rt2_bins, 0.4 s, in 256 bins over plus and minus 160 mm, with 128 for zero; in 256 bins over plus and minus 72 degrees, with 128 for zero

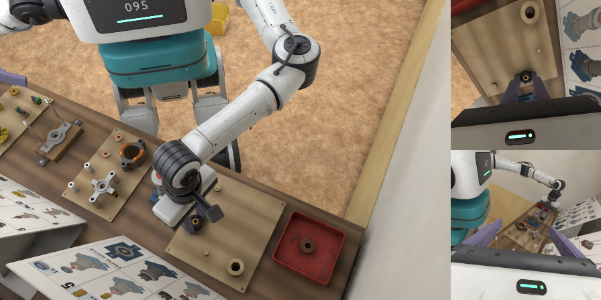R 304 -285 223, 20 91 -36, 98 -17 11, 128. L 538 53 20, 0 0 -100, 69 -72 0, 32. Camera 842 119 788, -53 3 -85, 14 99 -6

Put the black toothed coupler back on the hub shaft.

0 128 128 128 128 128 128 0 125 126 161 128 128 138 254
